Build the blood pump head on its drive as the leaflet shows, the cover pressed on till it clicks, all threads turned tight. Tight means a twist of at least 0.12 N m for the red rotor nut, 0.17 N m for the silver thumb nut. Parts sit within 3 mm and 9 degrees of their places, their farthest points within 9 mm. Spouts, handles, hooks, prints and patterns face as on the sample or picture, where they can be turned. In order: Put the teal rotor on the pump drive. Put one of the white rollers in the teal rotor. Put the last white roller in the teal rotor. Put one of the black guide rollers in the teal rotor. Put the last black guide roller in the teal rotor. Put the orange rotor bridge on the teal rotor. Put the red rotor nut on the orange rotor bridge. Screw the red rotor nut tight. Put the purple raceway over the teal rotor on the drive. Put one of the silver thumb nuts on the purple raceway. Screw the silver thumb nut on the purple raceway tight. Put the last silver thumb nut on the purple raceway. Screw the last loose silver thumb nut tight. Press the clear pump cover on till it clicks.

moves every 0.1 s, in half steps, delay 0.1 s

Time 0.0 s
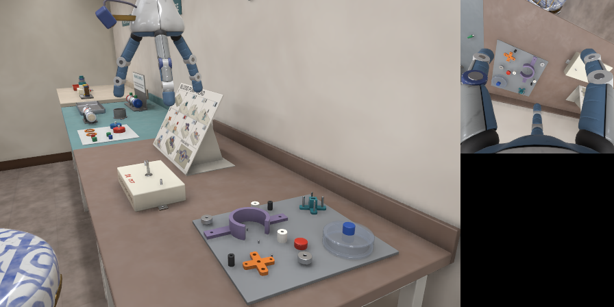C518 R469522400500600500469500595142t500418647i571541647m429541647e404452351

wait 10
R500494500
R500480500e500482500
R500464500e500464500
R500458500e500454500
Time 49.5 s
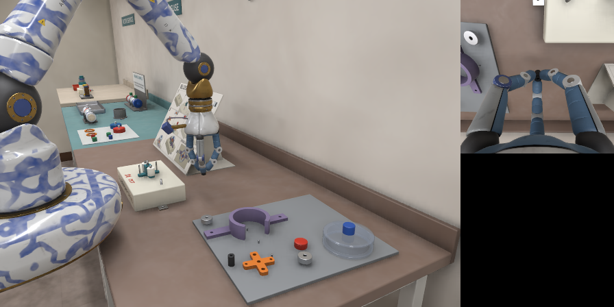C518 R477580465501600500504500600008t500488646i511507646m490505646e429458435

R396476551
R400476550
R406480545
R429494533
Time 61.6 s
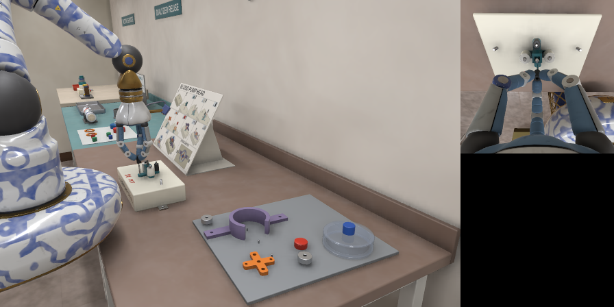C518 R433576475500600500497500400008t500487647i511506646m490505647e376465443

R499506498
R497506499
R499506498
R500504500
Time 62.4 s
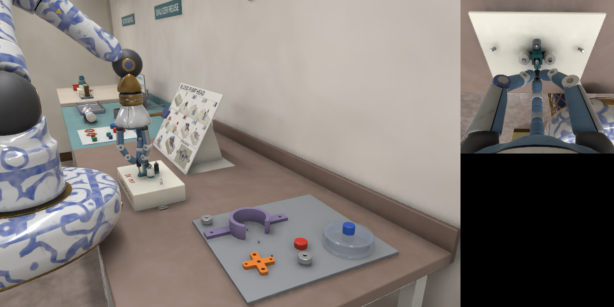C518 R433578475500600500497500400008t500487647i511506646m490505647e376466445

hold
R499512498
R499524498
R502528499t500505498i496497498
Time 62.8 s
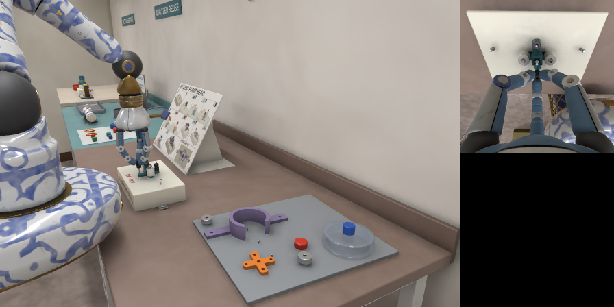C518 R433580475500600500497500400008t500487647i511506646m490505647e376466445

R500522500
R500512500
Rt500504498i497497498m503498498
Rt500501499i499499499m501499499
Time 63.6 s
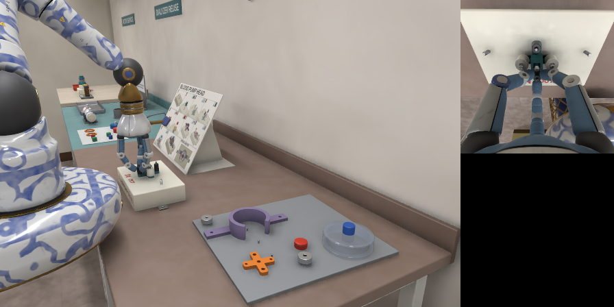C518 R433584475500600500497500400011t500486647i512507647m489506647e378468448

Rm498501500
Rm497502500
hold
R500496500i500501500
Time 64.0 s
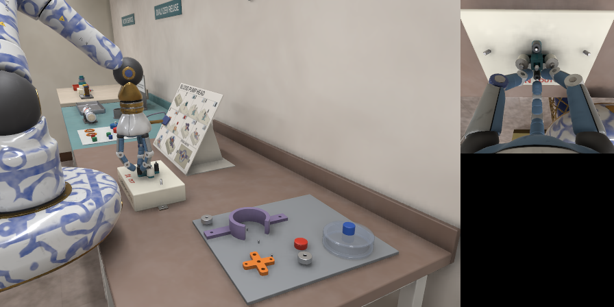C518 R433583475500600500497500400016t500483647i514508647m486508647e377468447

R500474500
R500450500
R499442498
R501448497e486484473
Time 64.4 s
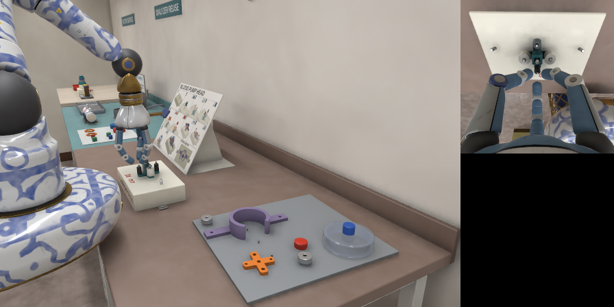C518 R433576475500600501497501400018t500483647i514508647m485508647e377465444

R502468499e488494486
Re495500496
hold
R500500500
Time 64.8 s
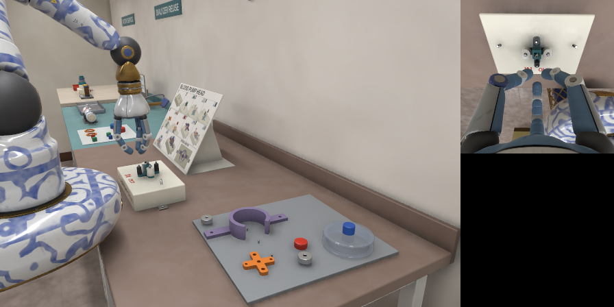C518 R433571475500600500497500400018t500483647i514509647m485508647e375463440

hold
Rt500491503i508505503m492505503
Rt500470506i526515506m474515505
Rt500448503i545526503m456526503
Rt500448497i548527497m453528497
Rt500465494i535520494m466520494
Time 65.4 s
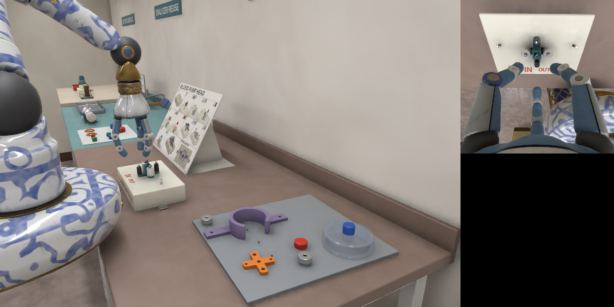C518 R433571475500600500497500400070t500455653i536521653m463521653e375463440

Rt500481495
hold
hold
hold
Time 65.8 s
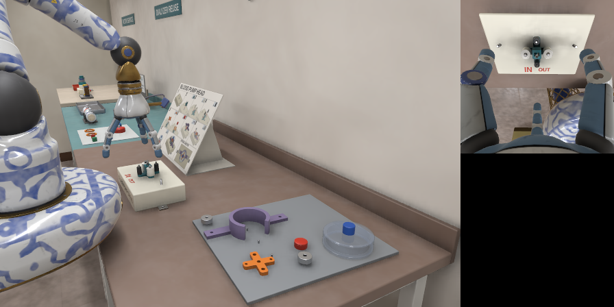C518 R433571475500600500497500400142t500418647i570541647m430540647e375463440

R503484496t500507500i498499500m502499500
R510472488t500513500i493496500m507496500
R528478467500494500500t500512500i490494500m510494500
R546496446500490500500t500510500i491495500m509494500
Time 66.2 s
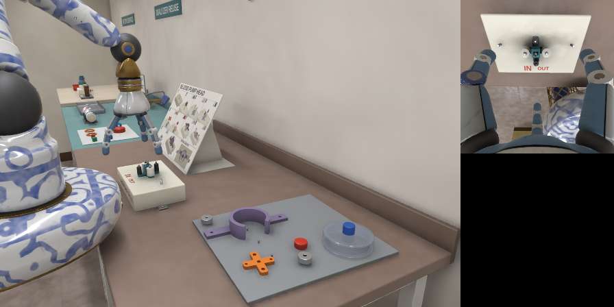C518 R434568474500600500497500400139t500424647i568539647m432539647e375461438

R557510436500488500500t500506499i491495499m509495499
R558516431499486498500t500505500i491495500m509495500
R559518428497486499500t500504500i491495500m509495500
R559518428497486499500t500506500i490494500m510494500
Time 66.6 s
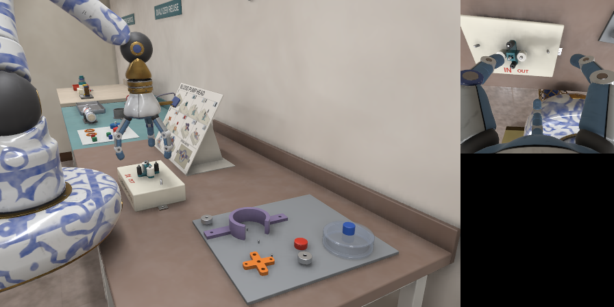C518 R445569461500600501505501400113t500434647i556532647m445532647e385457437

R560518430500486500500t500507500i491494500m510494500
R560518430500486500500t500508500i490494500m510494500
R562518429499488498500t500508500i490494499m510494498
R560520430499488498500t500508500i490494495m510494494
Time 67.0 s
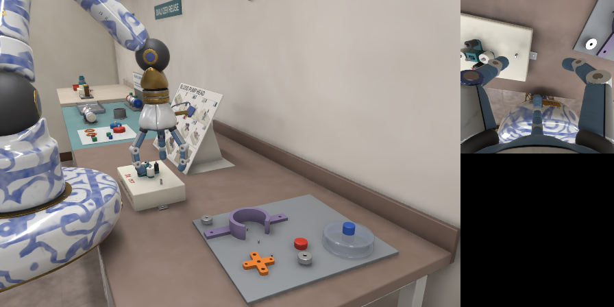C518 R457573446499600501516501401091t500442647i545526647m456526647e399454437

R558518431499486498500t500508500i490494491m510494490e569506507
R560518430499486498500t500508500i489494487m511494488
R562518429499486498500t500511495i491495490m508495491
R560518430500486500500t500512491i496498494m504498495
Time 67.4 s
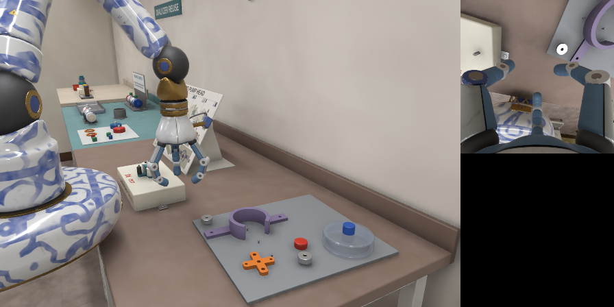C518 R469577431500600500525500403064t500452647i532518638m469518637e414455437

R560518430500486500500t500512488i497499498m502499498
R560518430499488498500t500511491i498499499m502499499
R558518431499488498500t500507500i493496498m506496498
R559518428499486498500t500496504i499499500m501500500e572526487
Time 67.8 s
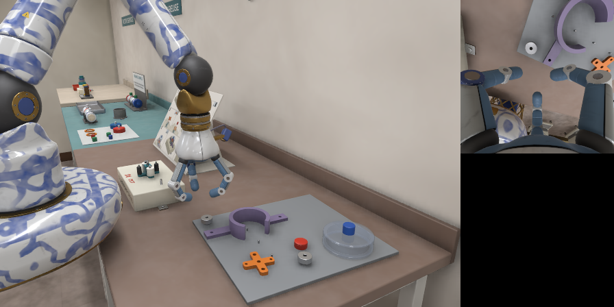C518 R482581417500600500534501406046t500467635i526515633m474515632e431458435

R560518430499486498500t500498500e570528483
R558518431499486498500t500501495
R560518430500486500500t500503496i498499499m502499499
R560518430500486500500t500506497i492495496m508495496
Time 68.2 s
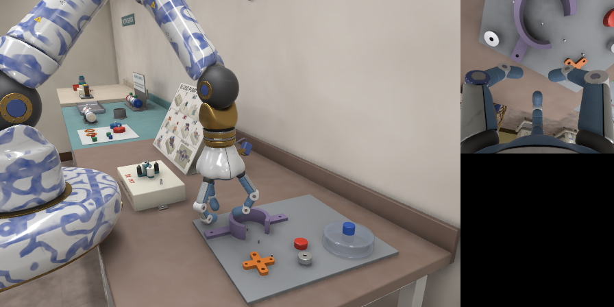C518 R495585402500600500544500410043t500467636i524514632m476515632e447464431

R556518434499488498500t500499499i501500500m499500500
R549520443499490498500t500501499i503502501
R535522459499492498500m495503503
R519524476499494498500
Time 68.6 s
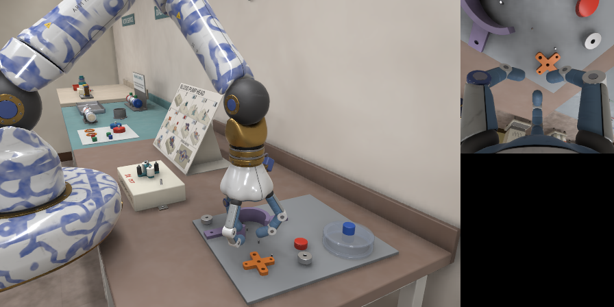C518 R506589388500600500552500414039t500470633i523513631m477513631e460470423

R507514492
hold
R500500500
hold
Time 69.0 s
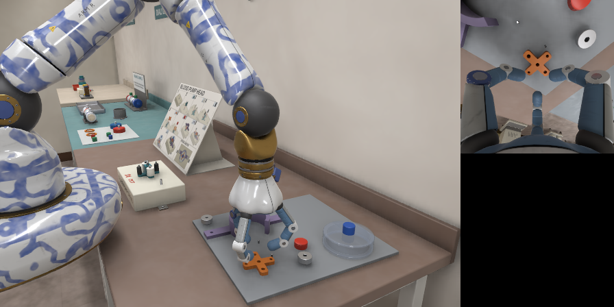C518 R509593385500600500554500416042t500471633i525514632m475515633e463473421

R500502500
R500516500500502500500
R499530498500504500500
R501538497
R500536500e521526500
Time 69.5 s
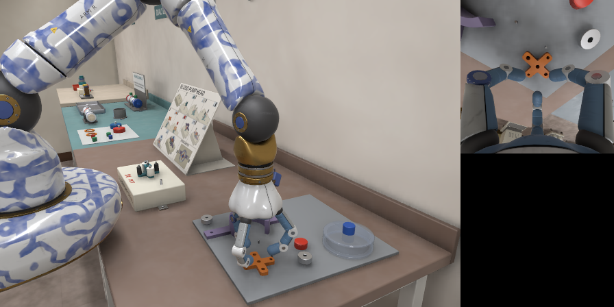C518 R509596385500600500553500415042t500471633i525514632m475515633e465475421

R500528500
R500522500
hold
hold
